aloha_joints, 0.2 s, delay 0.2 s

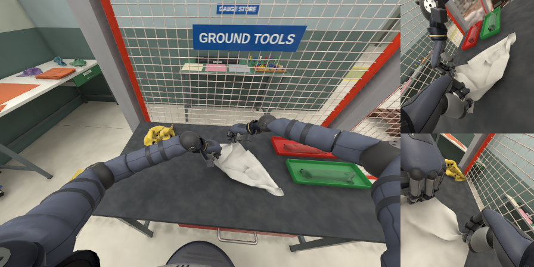R joints 81 38 -102 80 97 -32 -17, 629 -129 934, 4 5 -100, 62 78 7, 0, tips 15 44 121, 20 58 125, 5 55 124, -13 51 122, -28 53 109. L joints 50 25 -66 104 43 -64 17, 505 -21 934, 5 -2 -100, -62 78 -5, 0, tips 18 -47 120, 22 -60 126, 4 -55 125, -12 -50 121, -28 -52 109. Torso joints 765. Base. Head 5 45. Camera 131 7 1479, 70 6 -71, 9 -100 0
[0.866, 0.441, -1.149, 1.819, 0.748, -1.115, 0.294, 0.00, 0.018, -0.047, 0.120, 0.022, -0.060, 0.126, 0.004, -0.055, 0.125, -0.012, -0.050, 0.121, -0.028, -0.052, 0.109, 1.417, 0.669, -1.774, 1.388, 1.698, -0.558, -0.290, 0.00, 0.015, 0.044, 0.121, 0.020, 0.058, 0.125, 0.005, 0.055, 0.124, -0.013, 0.051, 0.122, -0.028, 0.053, 0.109, 0.765, 0.000, 0.000, 0.000, 0.086, 0.786]

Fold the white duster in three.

[0.967, 0.455, -1.132, 1.834, 0.893, -1.135, 0.126, 0.00, 0.019, -0.067, 0.109, 0.020, -0.038, 0.117, 0.005, -0.047, 0.120, -0.012, -0.051, 0.121, -0.028, -0.052, 0.109, 1.520, 0.792, -1.822, 1.583, 1.489, -0.507, 0.051, 0.00, 0.019, 0.069, 0.108, 0.020, 0.040, 0.118, 0.005, 0.049, 0.121, -0.013, 0.052, 0.122, -0.028, 0.053, 0.109, 0.765, 0.000, 0.000, 0.000, 0.086, 0.786]
